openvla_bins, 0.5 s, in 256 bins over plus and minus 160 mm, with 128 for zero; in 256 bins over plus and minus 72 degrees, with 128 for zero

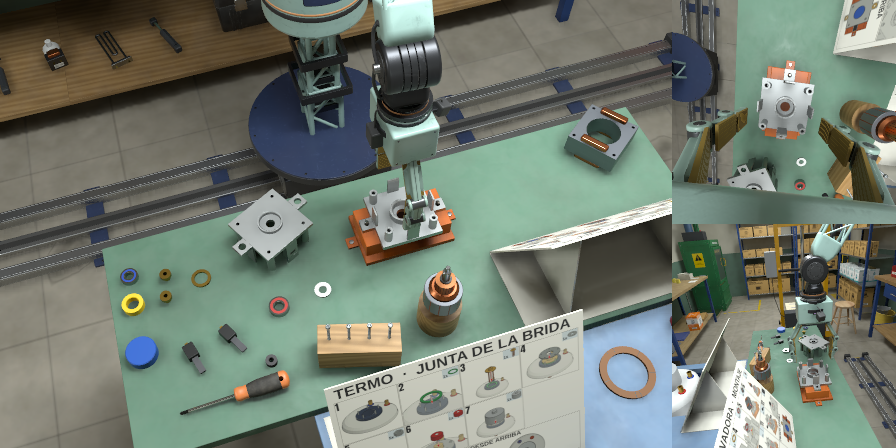R 118 -63 1386, 3 54 84, 30 80 -52, 137. Base. Camera 1286, -3 -53 -85

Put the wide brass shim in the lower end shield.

48 147 118 128 128 128 198 128 128 128
